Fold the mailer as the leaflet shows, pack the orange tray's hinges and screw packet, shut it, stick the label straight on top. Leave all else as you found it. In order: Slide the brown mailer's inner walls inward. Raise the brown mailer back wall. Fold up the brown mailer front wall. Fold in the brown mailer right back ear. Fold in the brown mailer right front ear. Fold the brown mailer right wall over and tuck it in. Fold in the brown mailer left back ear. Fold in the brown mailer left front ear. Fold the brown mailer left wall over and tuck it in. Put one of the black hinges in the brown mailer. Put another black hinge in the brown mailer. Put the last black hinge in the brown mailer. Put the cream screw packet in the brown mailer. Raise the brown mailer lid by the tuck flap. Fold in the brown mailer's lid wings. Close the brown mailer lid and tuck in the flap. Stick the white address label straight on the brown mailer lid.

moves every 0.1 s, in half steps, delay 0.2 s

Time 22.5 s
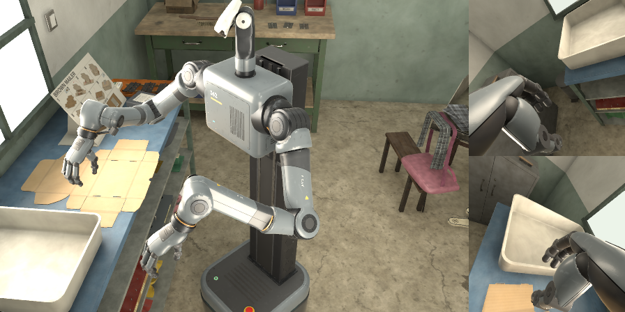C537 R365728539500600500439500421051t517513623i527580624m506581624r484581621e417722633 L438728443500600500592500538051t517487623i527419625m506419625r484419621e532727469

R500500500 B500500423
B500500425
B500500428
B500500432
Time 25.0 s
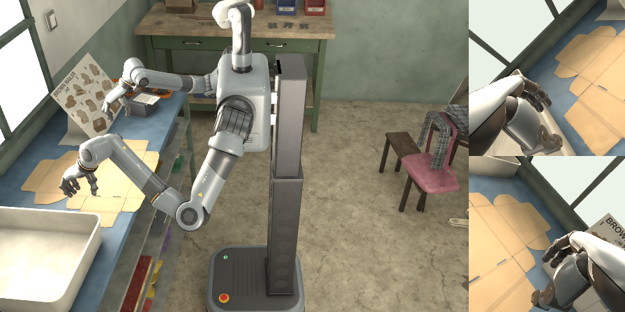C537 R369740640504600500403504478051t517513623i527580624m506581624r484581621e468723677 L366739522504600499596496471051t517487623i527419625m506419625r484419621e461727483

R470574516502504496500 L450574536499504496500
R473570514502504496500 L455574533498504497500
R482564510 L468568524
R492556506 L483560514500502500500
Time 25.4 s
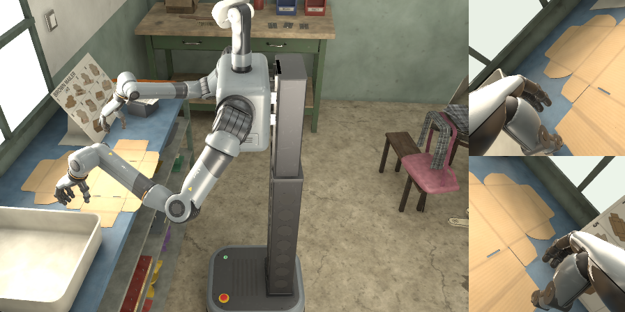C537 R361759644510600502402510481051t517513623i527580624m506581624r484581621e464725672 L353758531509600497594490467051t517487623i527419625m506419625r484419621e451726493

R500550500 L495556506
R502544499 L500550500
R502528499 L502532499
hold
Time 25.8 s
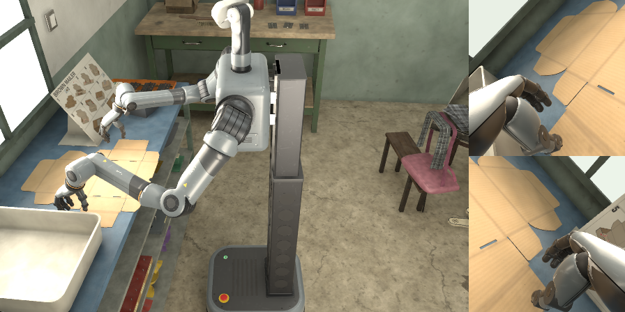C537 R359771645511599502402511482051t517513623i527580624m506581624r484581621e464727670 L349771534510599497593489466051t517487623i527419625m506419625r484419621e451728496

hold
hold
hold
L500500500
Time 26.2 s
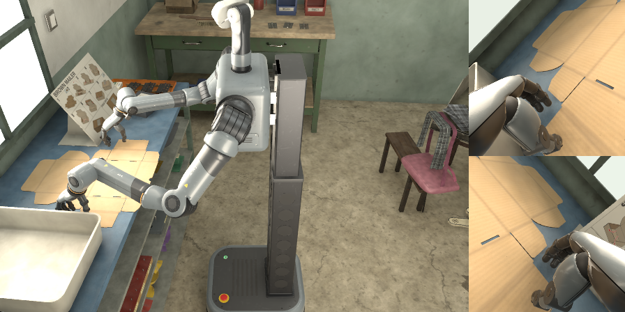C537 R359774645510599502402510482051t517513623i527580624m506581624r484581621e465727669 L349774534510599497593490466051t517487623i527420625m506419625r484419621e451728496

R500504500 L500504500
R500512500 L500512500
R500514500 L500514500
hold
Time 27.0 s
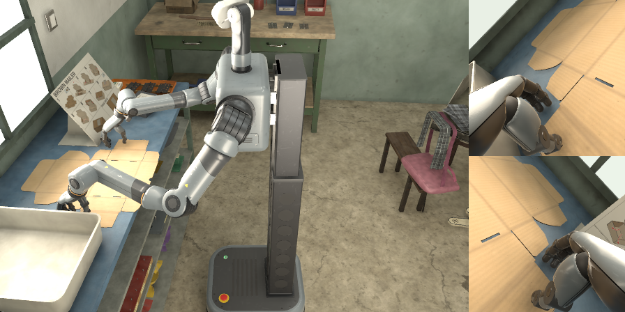C537 R359776645510599502402510482051t517513623i527580624m506581624r484581621e465728669 L349776534510599497593490466051t517487623i527419625m506419625r484419621e451728497

R512504499 L509502499
R530504499500502500500 L527504496
R547504497 L540502495
R551502497501502497500 L545502496
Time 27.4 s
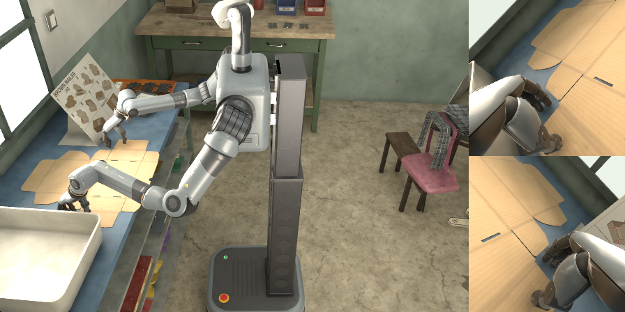C537 R359776645510600502402510482051t517513623i527581624m506581624r484581621e466728669 L350776534510599497593490466051t517487623i527419625m506419625r484419621e452729497

R550502495 L544502497
R547502495i500499501 L541502496499502498500
R545504496 L541502496
R548504496 L543502495
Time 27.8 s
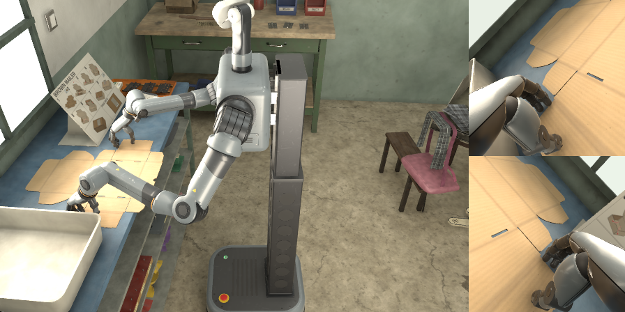C537 R369776644510600502402510484052t517513623i527582624m506581624r484581621e475730671 L359777533509600497593490466051t517487623i527419625m506419625r484419621e460732493

R550504495501502497500i500498500 L543502495
R548504496i500497500 L543504495499502498500i500501500
R548504496 L541504496
R548504496 L541502496
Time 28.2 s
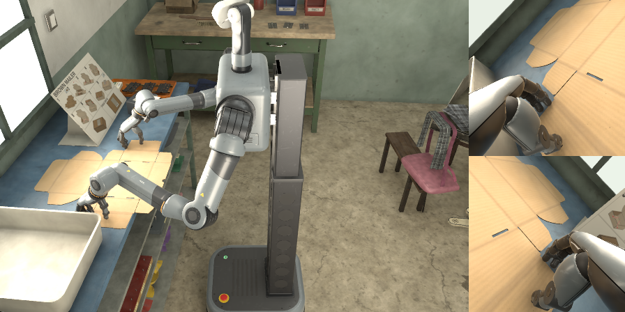C537 R381776643510600502402510484052t517513623i527582625m506581624r484581621e486732674 L369777532509600496593490465052t517487623i527419625m506419625r484419621e470735489

R537504497 L534502496
R519504499i500498499 Li500502500
L503504501
R498502501500502500500i500498499
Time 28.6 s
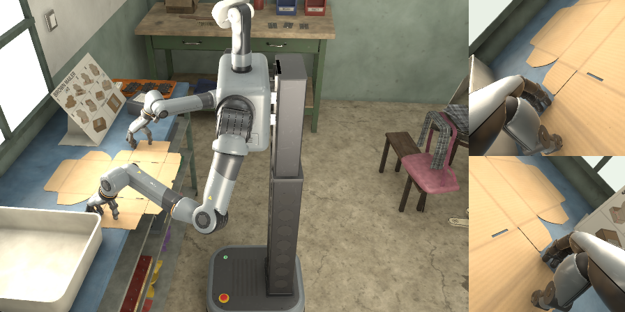C537 R389776642510600502402510484052t517513623i527581625m506581624r484581621e493731675 L377777531509599496593490464052t517487623i527419625m506419625r484419621e475736487

hold
Ri500499500
R494486502500498500500 L501486502t500495500i500505500m500505500r500505500
R481456503498494501500i500500501 L499458506
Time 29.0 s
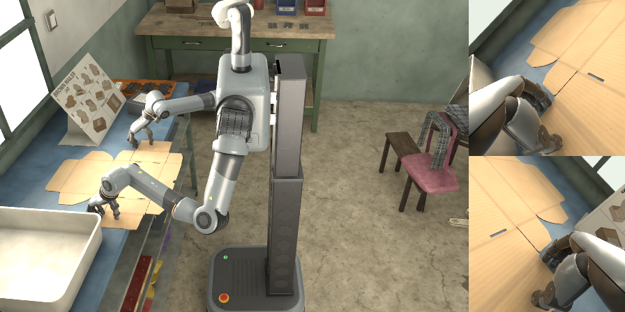C537 R389776642510600501402510485051t517513623i527579624m506581624r484581621e493732675 L377777531509599496593490464051t517487623i527420625m506419625r484419621e475736487

R472448509496488505500i500501500 L508450519502504503500t500495500i500505500m500505500r500505500
R475468517494480509500i500502500 L529468536504508507500t500496500i500505500m500505500r500505500
R477484520493474512500 L548488550506508508500t500496500i500505500m500505500r500505500
R479488522492470513500 L555498557507510510500i500505500m500505500r500505500
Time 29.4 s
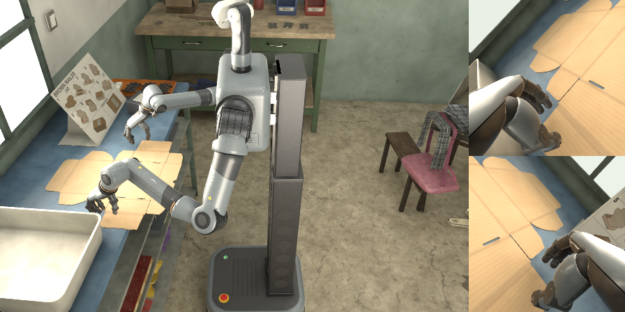C537 R385769644507600500403507478051t517513623i527580624m506581624r484581621e490729678 L379769534508600497592492462041t517482623i526425625m506424625r485424621e476736486

R479490522490470514500 L556502558505510511500t500496500i500505500m500505500r500505500
R476490521490472514500 L556502558504510509500i500505500m500505500r500505500
R476490521492472513500 L556502558506510508500t500496500i500505500m500505500r500505500
R476490521492472513500 L556502558507510510500t500496500i500505500m500505500r500505500
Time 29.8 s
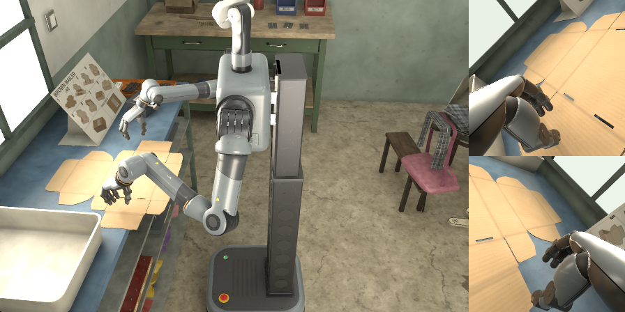C537 R381766648499600495409497459051t517513623i527581624m506581624r484581621e489725682 L389769545501600500590499456032t517479623i526431625m506430625r485429621e484738487

R477490523490472514500 L558502557507510510500t500496500i500505500m500505500r500505500
R477490523490472514500 L558502557507510510500t500496500i500505500m500505500r500505500
R476490521492472513500 L558504557507510510500t500496500i500505500m500505500r500505500
R476490521492472513500 L555504557506510508500t500496500i500505500m500505500r500505500
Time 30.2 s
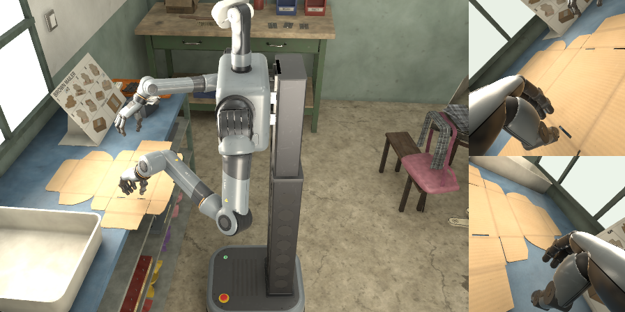C537 R375764652491599487420485441051t517513623i527581624m506581624r484581621e485721685 L401769558494600505586508450021t517474624i525437625m506436625r486436621e494740490

R476492521492472513500 L555502557506510508500t500495500i499505500m500505500r500505500
R476492521492472513500 L555502557507510510500t500495500i499506500m500505500r500506500
R482492517492478510500 L545502545506508508500t500495500i499506500m500505500r500506500
R493496507496490505500 L522502521t499495500m500505500r500505500
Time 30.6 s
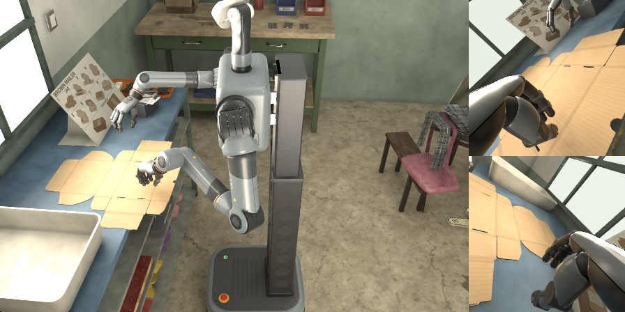C537 R369762657484596478437473427051t517513623i527581624m506581624r484581621e478719685 L414769571487599510581516444010t517469624i524443625m506442625r486442621e504741493

R498500501 Lt499495500
Lt500495500
Lt500495500
Lt500497499i500502499m500501499
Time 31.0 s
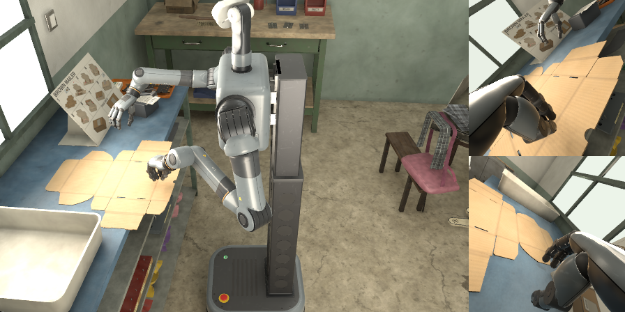C537 R367761659482595473446467422051t517513623i527581624m506581624r484581621e474719683 L420770577483598513578521442000t517463624i524449625m506448625r487448621e509741495

Lt501488496i499507497m500504498
R501500502 Lt503478491i499513494m500507497
Lt502485494i499509496m500504498
Lt502494498i500504498m500501499
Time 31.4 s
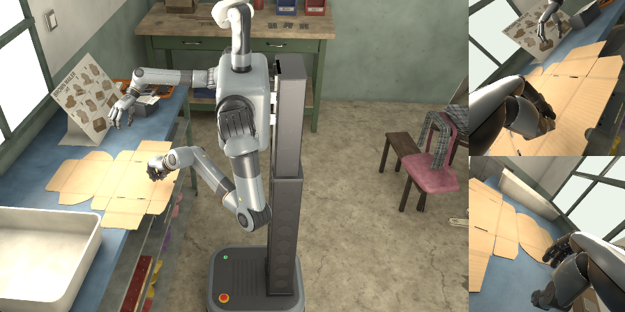C537 R367761659482595473446468422051t517513623i527581624m506581624r484581621e473719683 L420770577484598513578521442000t516460623i524449625m506449624r487448621e509741495

Lt501500500i500501500m500499500
Lt501500499
hold
Rt516508501i501510500m500504501r500501500 Li500502499m500501500
Rt541527495i503529495m500520502r499511500
Rt553550479i505550481m500545496r497532497
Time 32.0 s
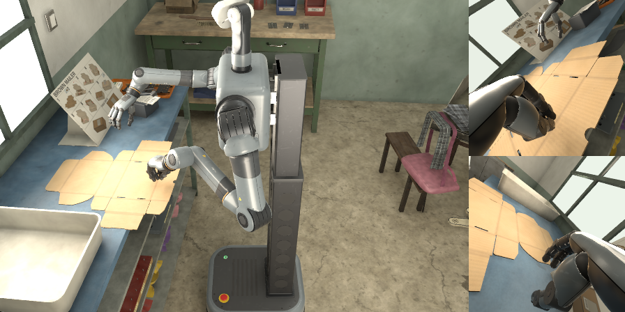C537 R367761659482595473446468422052t517513623i527581624m506581624r484581621e474719683 L420770577484598513578521442000t516460623i524449625m506449624r487448621e509741495

Rt538566462i505548475m500560482r495551485
Rt497568455i503528483m500549476r495545480
Rt485544469i501510492r497525484
Ri501505494r499510492
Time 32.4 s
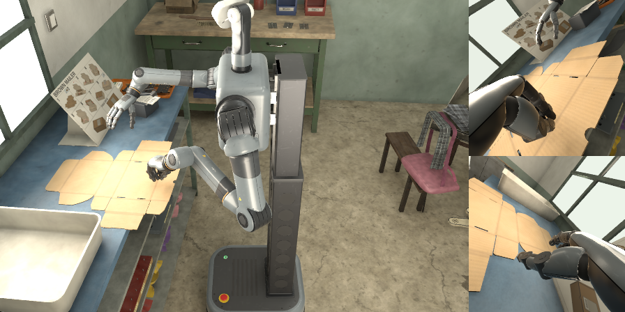C537 R367761659482595473446468422052t574558606i532629609m506625622r481613618e474719683 L419770577484598513578521442000t516460622i524449625m506450624r487448621e509741495

Rt493505497i500502497m500504496r499507494
R500506500i500504495m500502498r499505495 L500502500
R502538499t499501499r500503496 L500516500t501497500i500502499
R502576499 L497532499
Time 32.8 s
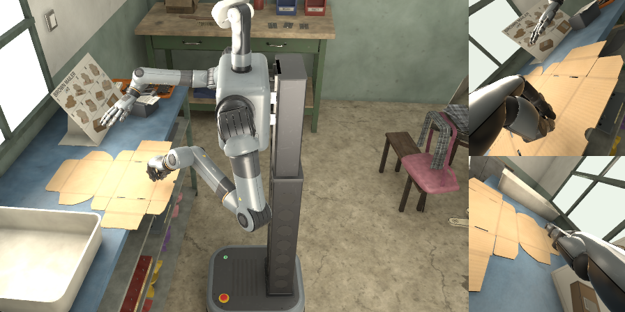C537 R367761659482595473446468422027t559603574i533639602m506653602r478642600e474719683 L419770577484598513578521442000t516460622i524449625m506450624r487448621e509741495

R500592500501498502500r500501499 L496540501
R498590497 L498540501
R496572483498496501500 L498538501
R494550470497494502500 L498536501
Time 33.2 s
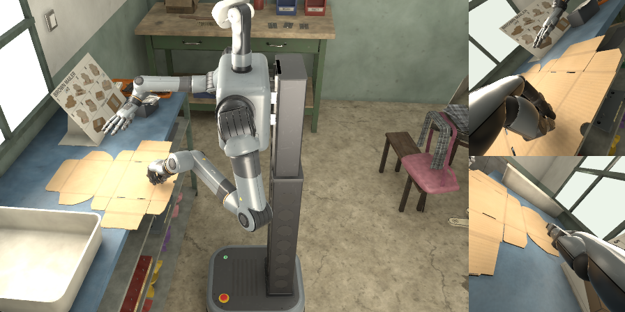C537 R367775659482595473446467422026t558603574i533639601m506653601r478644597e472723679 L419776577484598513578521442000t516460623i524449624m506450624r487448621e509741495

R488528457496490505500 L500524500
R483514444496488505500
R481504429497486502500
R480500417498486501500 L499502498500500500500
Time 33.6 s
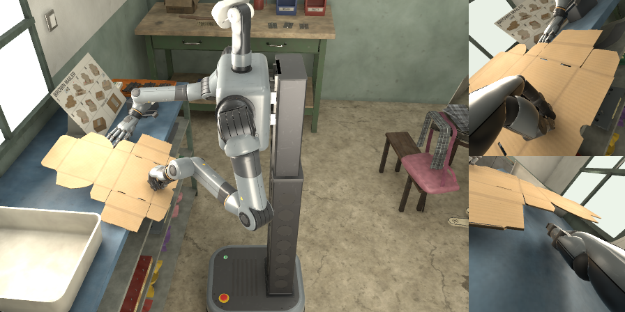C537 R365787651481593469452464420026t558603574i533639601m506653601r478644597e465726671 L419783577484598513578521442000t516460623i524449624m506450624r487449621e510741496

R480498410500486500500
R482496416500488500500 L500494500
R487496449500492500500 L500460500
R496500483 L496430501
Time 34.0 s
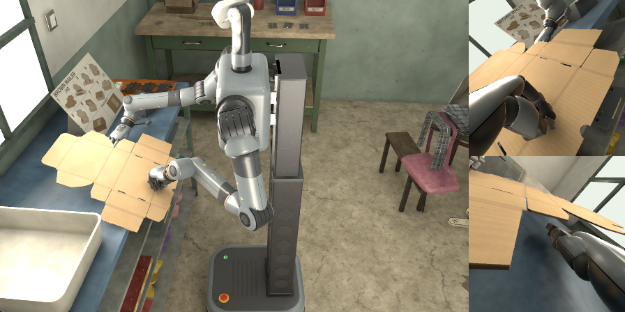C537 R360787632484593466461463416026t558603574i533639601m506653601r478644597e458727664 L419783577483598512578521442000t516460623i524449624m506450624r487449621e510741496

R501500502 L470442509502496503500
L440470514506492508500
L419486516507492510500
L411492515508490512500
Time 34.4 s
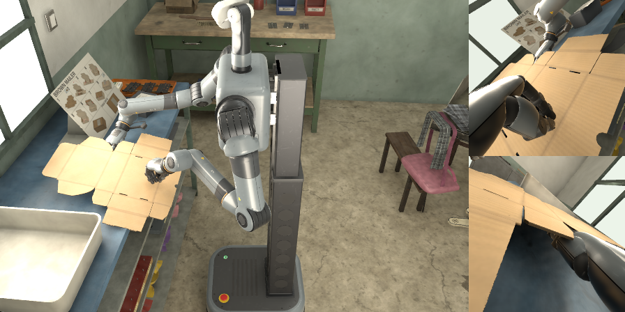C537 R360787628485593466463463415026t558603574i533639601m506653601r478644597e457727663 L416772578482598513579522443000t516460623i524449624m506450624r487449621e507742496

L415498514508490512500
R501498497 L430504511505492511500
L460518508
L487532502
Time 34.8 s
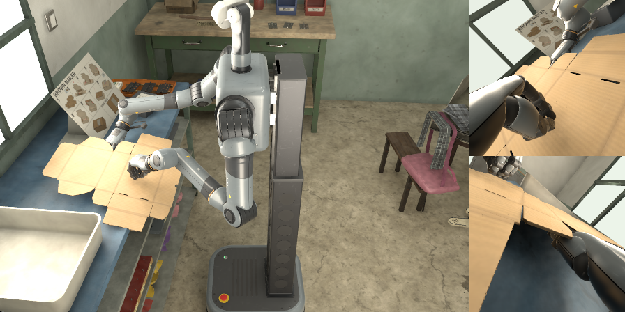C537 R359787628485593466463463415026t558603574i533639601m506653601r478644597e457727663 L397770582474595517581531450000t516460623i524449624m506450624r487449621e497745504

L499538498
L503540498t502487495i499508497m500503498
L502536499t503478490i499515494m500507496
Ri501504495 L500532500t505474487i498519491m500509495
